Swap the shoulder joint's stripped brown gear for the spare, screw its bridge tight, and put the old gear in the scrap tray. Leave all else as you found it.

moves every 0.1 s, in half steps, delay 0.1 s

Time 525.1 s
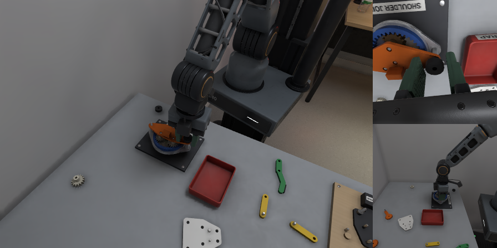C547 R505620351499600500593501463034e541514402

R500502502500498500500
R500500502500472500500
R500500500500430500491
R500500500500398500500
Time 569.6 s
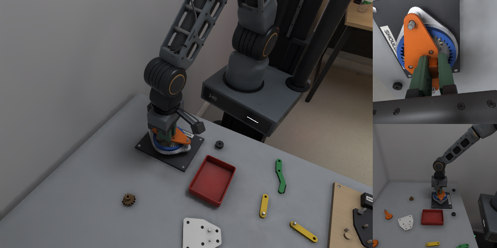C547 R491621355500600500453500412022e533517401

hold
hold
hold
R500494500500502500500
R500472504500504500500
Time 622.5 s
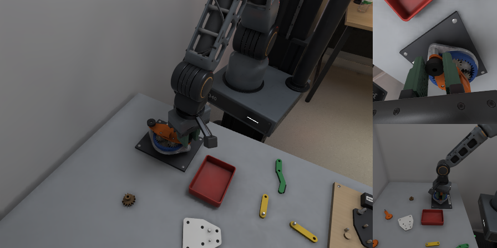C547 R505620352499600500410500457025e541514402

R502500500500610502500
R502500500500610502500
R502500500500610502500
R502500500500610502500
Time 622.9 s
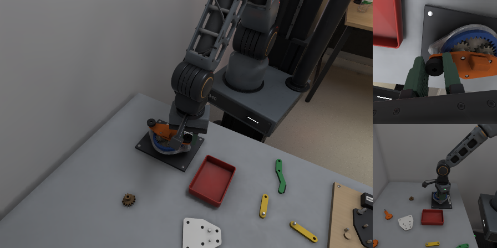C547 R505620352500600500406499534025e541514402

R502500500500610502500
R502500500500610502500
R502500500502610502500
R502500500502610502500
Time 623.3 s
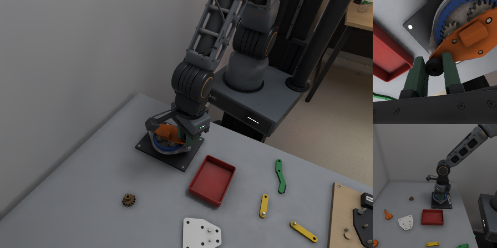C547 R506620351499600500458500591025e541514402

R502500498502610502500
R500500500500608500500
R500500500500608500500
R500500500500610500500
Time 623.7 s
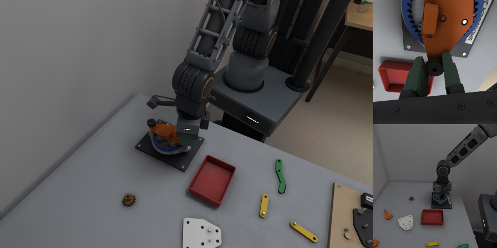C547 R506620351499600500534500594025e541514402

R500500500500610500500
R500500500500610500500
R500500500500610502500
R500500500502610502500
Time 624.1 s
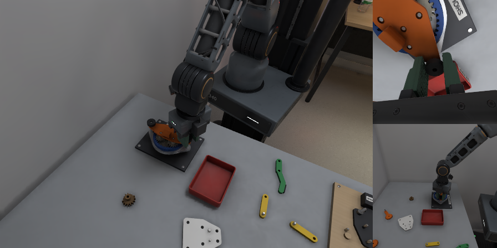C547 R505620351499600500591500542025e541514402

R500500500500610500500
R500500500500604502500
R500500500500566502500
R500500500500526500500
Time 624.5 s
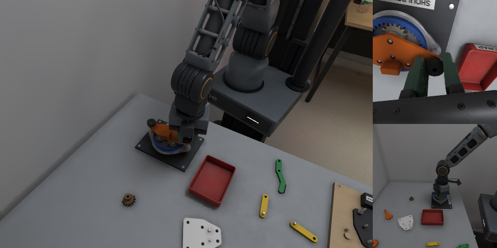C547 R505620351500600501597501476025e540514402

hold
hold
R500500500500500502515
R500500500500500500509
hold
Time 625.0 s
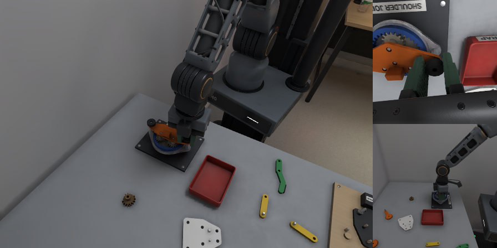C547 R505620351499600500594501465025e540514402

hold
R500500500500492502500
R500500500500454502500
R500500500500412500500
